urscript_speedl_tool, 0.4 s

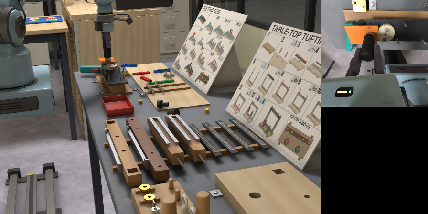R -218 322 1669, 1 100 0, 48 0 -88, 28. Base. Camera 1218, -1 33 94, 100 4 0

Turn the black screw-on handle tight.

speedl(in_tool([0.004, 0.007, 0.000, -0.01, 0.00, -0.23]), a=5)
rq_move(102)
set_base([0.000, 0.000, 0.000])
